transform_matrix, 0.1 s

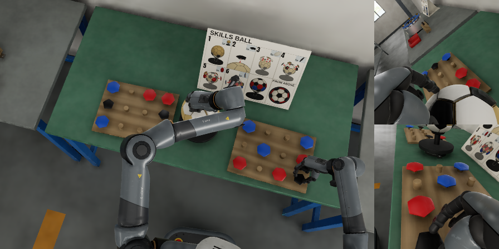R 455 -357 828, -40 23 -89, 64 76 -9, 13, tips 17 26 123, 25 67 125, 6 44 65, -13 42 57. L 628 87 1028, 2 1 -100, -13 -99 -1, 67, tips 17 12 120, 28 -99 125, 6 -44 75, -13 -40 66. Base. Camera 103 66 2334, 32 4 -95, 13 -99 0
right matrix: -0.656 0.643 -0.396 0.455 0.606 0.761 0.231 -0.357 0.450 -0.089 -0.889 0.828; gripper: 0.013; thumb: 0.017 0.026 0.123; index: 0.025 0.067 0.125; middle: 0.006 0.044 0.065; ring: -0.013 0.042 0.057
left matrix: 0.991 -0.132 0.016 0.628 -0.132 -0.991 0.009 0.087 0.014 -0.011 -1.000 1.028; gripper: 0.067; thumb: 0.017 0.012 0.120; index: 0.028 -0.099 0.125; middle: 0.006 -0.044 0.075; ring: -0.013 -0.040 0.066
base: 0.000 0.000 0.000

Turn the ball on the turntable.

right matrix: -0.655 0.643 -0.397 0.455 0.603 0.762 0.238 -0.356 0.456 -0.083 -0.886 0.826; gripper: 0.000; thumb: 0.018 0.040 0.120; index: 0.024 0.053 0.121; middle: 0.006 0.044 0.066; ring: -0.013 0.042 0.059
left matrix: 0.998 -0.068 0.001 0.626 -0.068 -0.998 -0.004 0.083 0.001 0.004 -1.000 1.024; gripper: 0.050; thumb: 0.016 0.008 0.123; index: 0.027 -0.087 0.127
